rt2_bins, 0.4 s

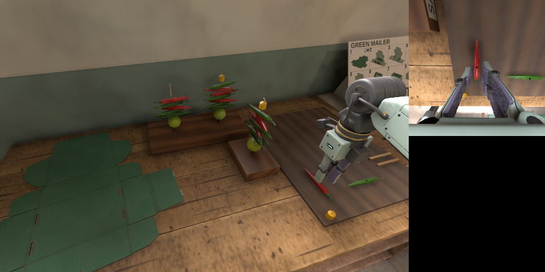R 633 -263 919, 0 0 -100, 43 -90 0, 21. Base. Camera 240 12 1356, 75 11 -65, 15 -99 0

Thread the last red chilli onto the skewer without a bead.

0 127 128 113 128 128 128 210 128 128 128
